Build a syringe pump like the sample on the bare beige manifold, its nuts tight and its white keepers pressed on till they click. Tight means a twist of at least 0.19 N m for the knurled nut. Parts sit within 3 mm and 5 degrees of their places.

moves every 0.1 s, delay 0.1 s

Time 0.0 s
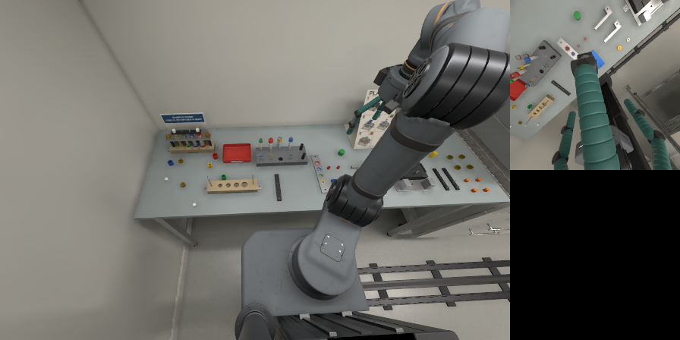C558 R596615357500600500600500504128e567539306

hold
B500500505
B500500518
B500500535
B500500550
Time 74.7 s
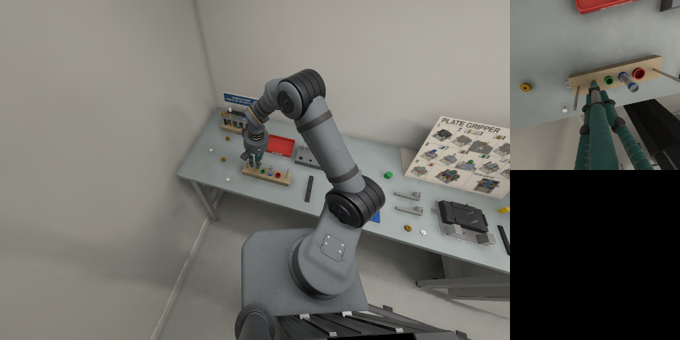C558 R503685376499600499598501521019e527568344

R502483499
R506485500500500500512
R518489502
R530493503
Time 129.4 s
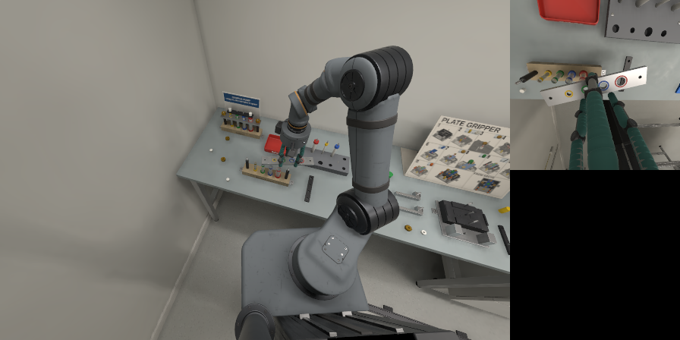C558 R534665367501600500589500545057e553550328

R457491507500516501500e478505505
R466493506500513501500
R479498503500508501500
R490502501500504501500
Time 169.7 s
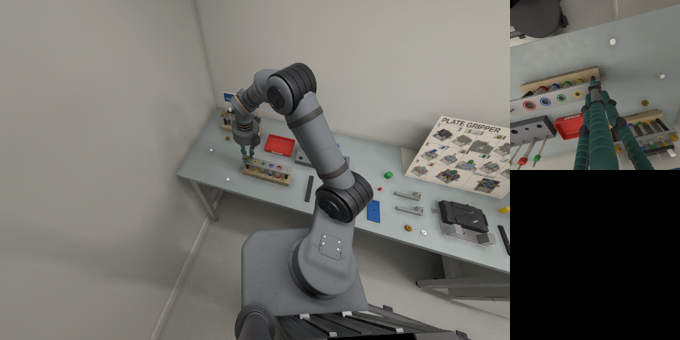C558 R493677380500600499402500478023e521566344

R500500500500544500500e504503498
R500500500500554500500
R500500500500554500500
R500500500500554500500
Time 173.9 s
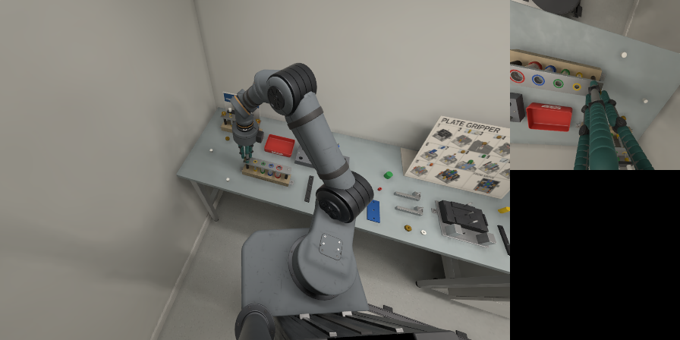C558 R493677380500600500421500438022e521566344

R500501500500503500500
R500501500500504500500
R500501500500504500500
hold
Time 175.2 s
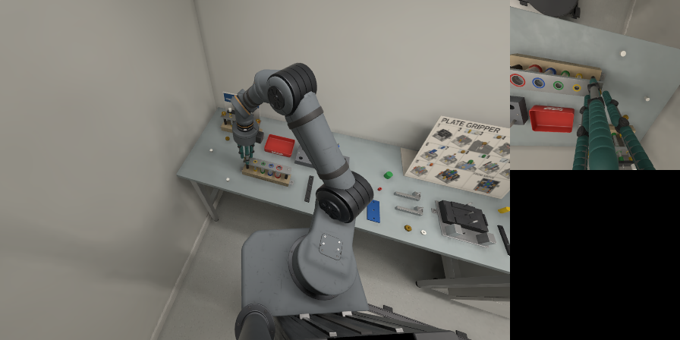C558 R493677380500600500419500442031e521566344

R500488501500499500500
R497486506501494500500
R492487513502488501515
R486492525504481501500
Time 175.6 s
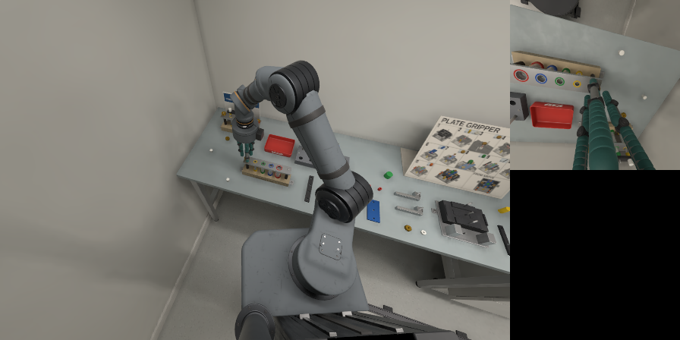C558 R492673381500600500421500439031e521564343

R480498536505476501500
R476504542506473501500
R475508545507472501500
R475509545507471500500
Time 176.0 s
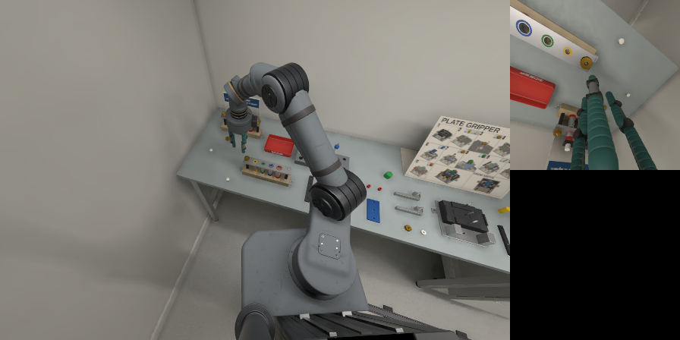C558 R483672398497600507451505413046e515572351

R475510544508471499500
R475513544509471499500
R475517544509471499500
R477523541509472499500
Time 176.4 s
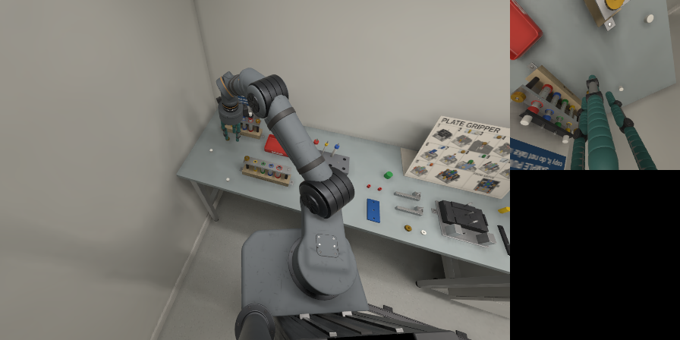C558 R473677417493599515494514401046e506586360

R480528537510473498500
R485529529509476498500
R489528521508480498500
R494521513506487499500
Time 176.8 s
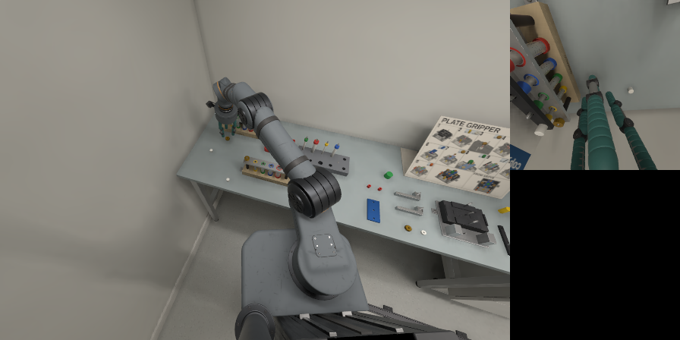C558 R466688430490597521528523407046e501599364

R497513506503494500500
R499507503
hold
R499501501501500500500
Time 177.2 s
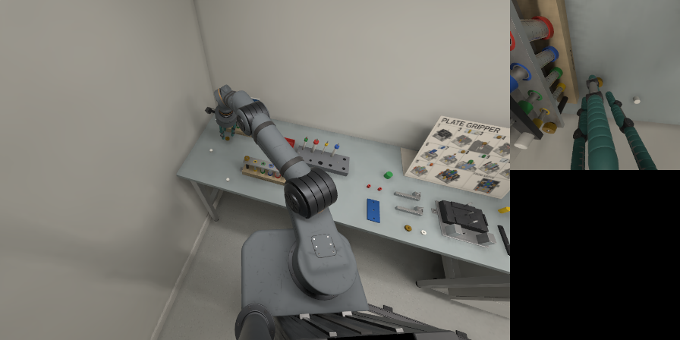C558 R464694433488596524540527412046e500606365

hold
hold
hold
hold
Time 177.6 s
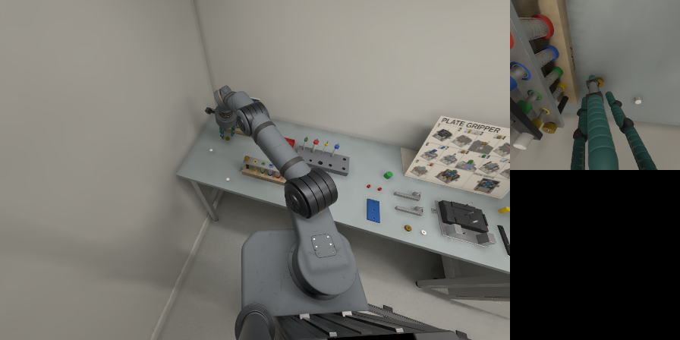C558 R464694433489596525540528413046e500606365

R499508502
R499515504
R498518504
R498516504
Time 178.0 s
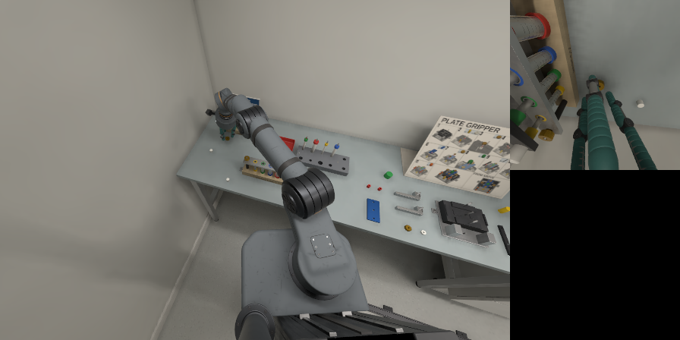C558 R464699434489596525540527413046e499610366

R499510502
R500503501500500500477
R500501501
hold
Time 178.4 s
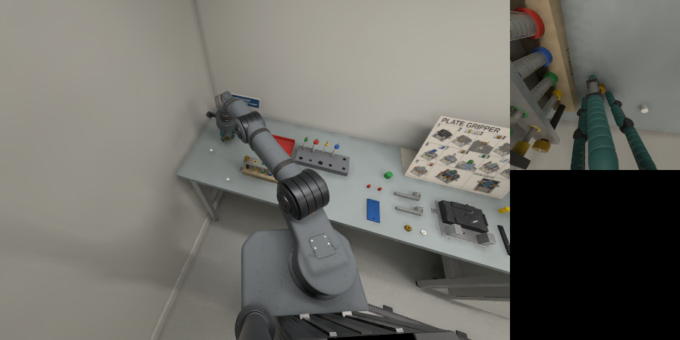C558 R463702435489596525540527413045e497616366

hold
hold
hold
hold
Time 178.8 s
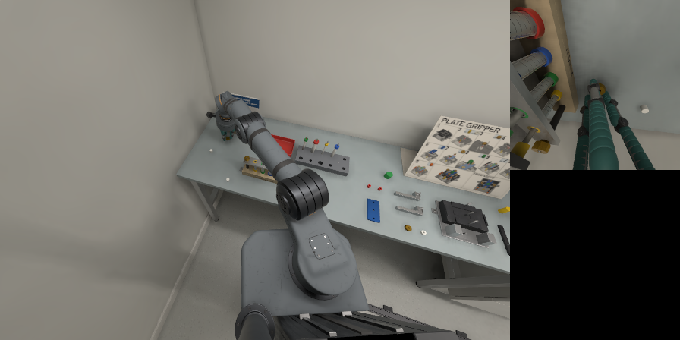C558 R463702435489596525540527413028e497616366

hold
R500499500500500500505
R501494499
R503490496
R510491487500501500500
R517494478e524468493
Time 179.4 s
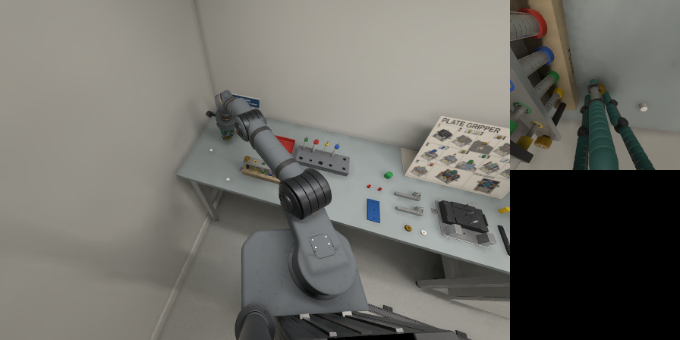C558 R464700434489596525540528413028e500608365

R524498470500501501500e530471488
R526501467499501501500
R522503471498501500500
R515504478498501499500
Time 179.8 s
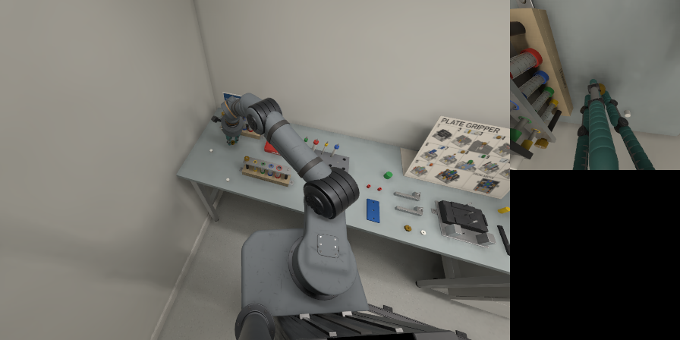C558 R474699421488596527538529412028e511597359

R508507487
R503508495
R501506499
R500503500500500500517
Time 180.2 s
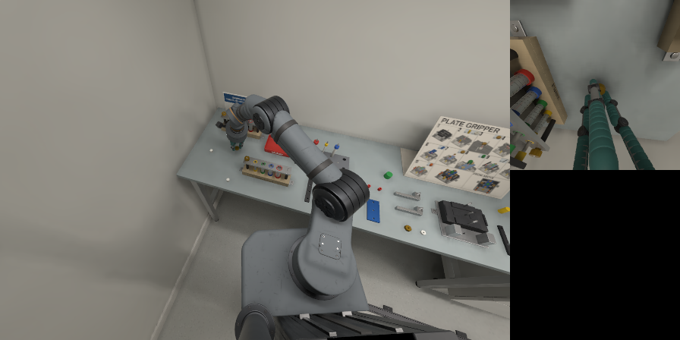C558 R477702416489596525538527412028e512597358

R500501500
hold
hold
hold
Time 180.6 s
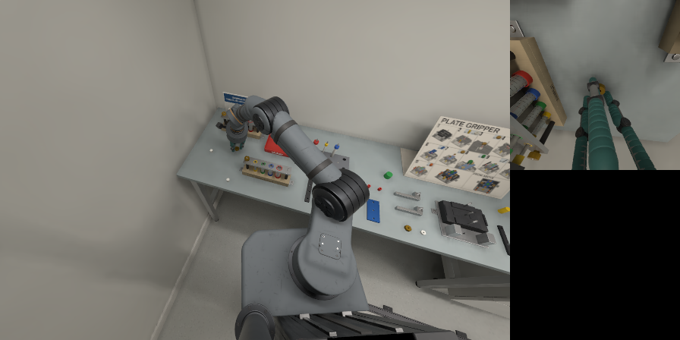C558 R477702417489596525538528412040e512597358

hold
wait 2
R500495500
R500489500500498500500
R500489500499488497500
